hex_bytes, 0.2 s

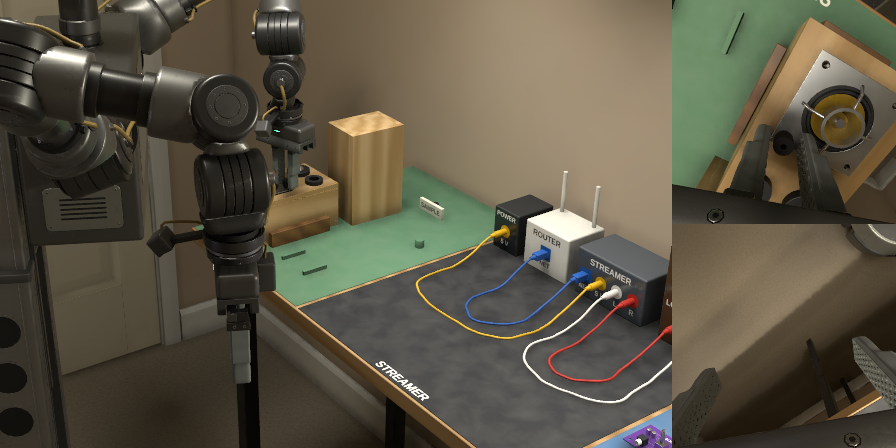R -114 710 1124, 0 100 0, -13 0 99, 110. L -93 867 1958, 0 100 0, -77 0 64, 23. Camera 1782, 0 44 90, 100 0 0

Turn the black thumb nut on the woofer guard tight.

800800800800800800000800800800802802265CA3
